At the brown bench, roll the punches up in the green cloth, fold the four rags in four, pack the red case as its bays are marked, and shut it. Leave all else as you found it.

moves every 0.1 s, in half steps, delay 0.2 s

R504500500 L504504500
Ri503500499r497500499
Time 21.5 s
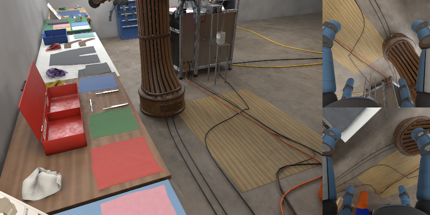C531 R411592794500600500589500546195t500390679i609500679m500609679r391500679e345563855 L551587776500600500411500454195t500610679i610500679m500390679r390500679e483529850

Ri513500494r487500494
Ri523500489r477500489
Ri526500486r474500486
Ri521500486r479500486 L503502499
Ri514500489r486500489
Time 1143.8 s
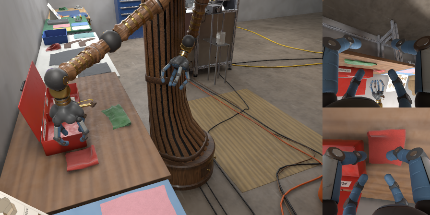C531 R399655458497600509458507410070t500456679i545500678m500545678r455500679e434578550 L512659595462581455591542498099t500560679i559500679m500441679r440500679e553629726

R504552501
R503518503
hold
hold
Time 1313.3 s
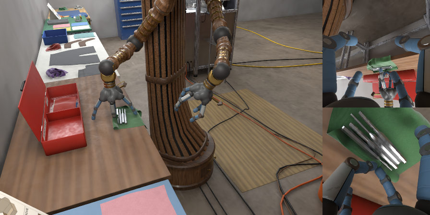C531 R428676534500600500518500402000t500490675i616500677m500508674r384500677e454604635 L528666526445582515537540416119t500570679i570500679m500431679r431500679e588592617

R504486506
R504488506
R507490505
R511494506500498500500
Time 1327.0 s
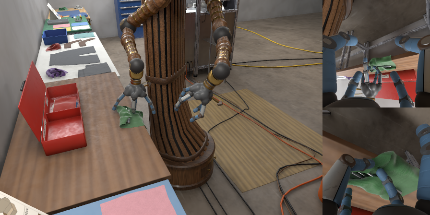C531 R453682555486599500501500400012t500482675i618500676m500514673r382500676e443581653 L528666526445582515537540416119t500570679i570500679m500431679r431500679e588592616

R501498498t500496503i501500500m500505504r499500500
R501498498i504500498r497500498
R501500498t500498502i505500498m500503502r496500498e508512496
Rt500501500i503500498m500498499e516518502
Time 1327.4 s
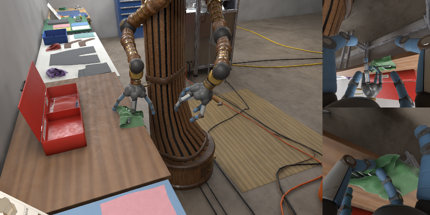C531 R453682554486599500501500400008t500484675i616500677m500512673r384500677e443582652 L528666526445582515537540416119t500570679i570500679m500431679r431500679e588592616

R500502500t500502499i499500500m500496498r501500500
R501502498t500503499i497500501m500495498
Rt500504499m500495498r503500501
R501500498t500504498i498500501m500495497r502500501
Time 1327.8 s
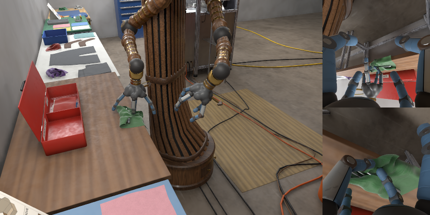C531 R453682554486599500501500400010t500484676i619500675m500513675r381500675e444584652 L528666526445582515537540416119t500570679i570500679m500431679r431500679e588592616

R499500497t500504498m500495497
Rt500503499m500496498
R500498500t500499501i498500501m500501501r501500501
Rt500496502i500500501m500505503r499500500
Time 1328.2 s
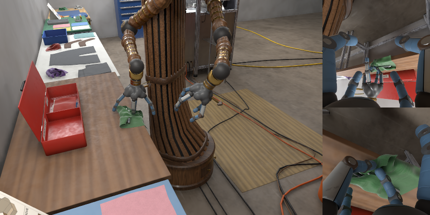C531 R453682553486599500501500400001t500488674i617500676m500508672r384500676e444584652 L528666526445582515537540416119t500570679i570500679m500431679r431500679e588592616

R500496500t500497502i503500499r497500499
R500492500i505500498r495500498
R502490501i505500497m500501501r495500497
R501490503r496500498
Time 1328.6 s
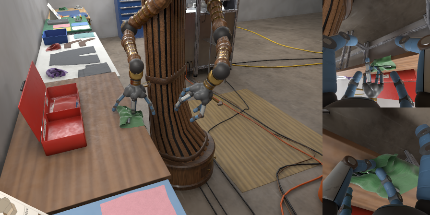C531 R453682552486599500501500400008t500485676i618500676m500512675r382500676e444584651 L528666526445582515537540416119t500570679i570500679m500431679r431500679e588592617

R499490502i503500498
R499490502r498500499
R499490502t500501500
R499490502m500499500
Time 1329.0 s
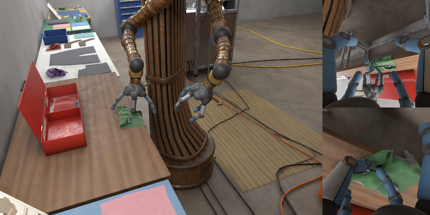C531 R453680552486599500501500400009t500484677i622500674m500513675r377500674e444584652 L528666526445582515537540416119t500570679i570500679m500431679r431500679e588592616

Rt500502499i498500501m500497499r502500501
Rt500501502i523500484m500502503r477500484
Rm500502503
R501498503t500501502m500501503
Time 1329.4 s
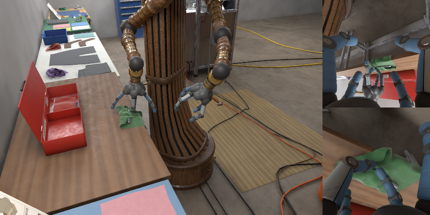C531 R453679552486599500501500400006t500486676i623500673m500511675r377500673e444583652 L528666526445582515537540416119t500570679i570500679m500431679r431500679e588592617

Rt500504500m500497501
Rt500505500m500496500
Rt500505500m500495500
Rt500501500m500499500
